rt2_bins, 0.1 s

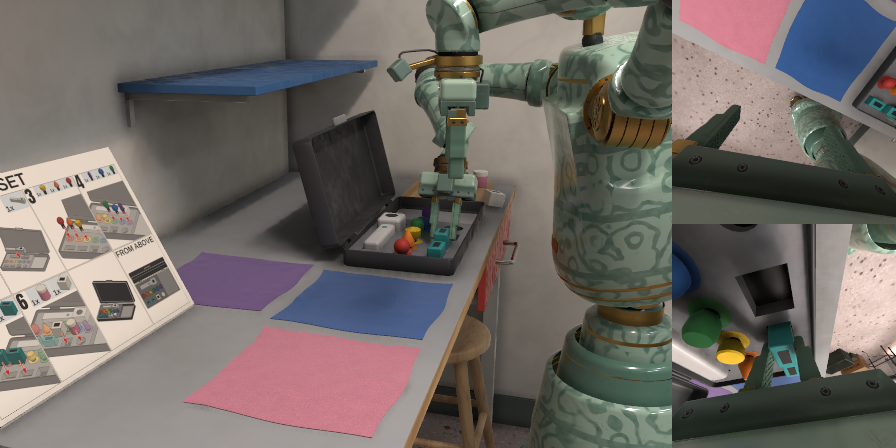R 381 13 50, 9 42 -90, -98 21 0, 28. L 383 376 267, 0 0 -100, 0 -100 0, 110. Base. Camera 438 1433 469, 11 -96 -27, -99 -11 -1

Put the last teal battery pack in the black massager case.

0 128 128 126 128 128 128 207 128 128 128 128 128 128 0 128 128 128
